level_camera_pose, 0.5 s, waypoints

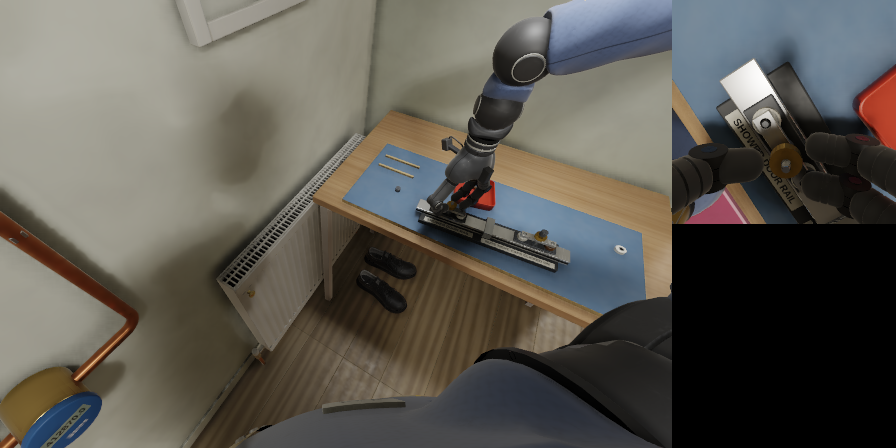R 290 537 482, 0 100 -1, 89 0 46, 28, tips 0 -26 158, 15 24 160, -15 24 160. Base. Camera 606, 1 78 62, 100 -1 0
R572634370500600499589500546028t500500500i500500500m500500500 B500500500

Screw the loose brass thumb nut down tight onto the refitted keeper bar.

R572634370500600500545500589016t500505501i500493500m500493500
